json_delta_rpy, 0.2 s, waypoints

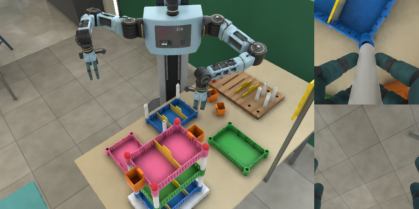R 232 -450 201, 0 0 -100, 98 22 0, 112, tips 19 -66 131, 19 66 131, -19 66 131, -19 -66 131. L 410 140 70, 2 2 -100, -94 33 -1, 14, tips 19 15 130, 19 -15 130, -19 -6 127, -19 7 127. Base. Camera 1372 -21 1144, -67 -5 -74, -2 100 -5

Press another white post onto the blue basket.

{"right": {"position": {"x": 0.0, "y": 0.1, "z": 0.0}, "middle": {"middle_x": 0.0, "middle_y": -0.1, "middle_z": 0.0}, "ring": {"ring_x": 0.0, "ring_y": 0.1, "ring_z": 0.0}}, "left": {"position": {"x": -0.6, "y": -0.6, "z": -16.4}, "grip": 0.00, "thumb": {"thumb_x": 0.0, "thumb_y": -9.1, "thumb_z": -3.1}, "index": {"index_x": 0.0, "index_y": 13.2, "index_z": -5.2}, "middle": {"middle_x": 0.0, "middle_y": 5.1, "middle_z": -2.2}, "ring": {"ring_x": 0.0, "ring_y": -4.5, "ring_z": -2.3}}}
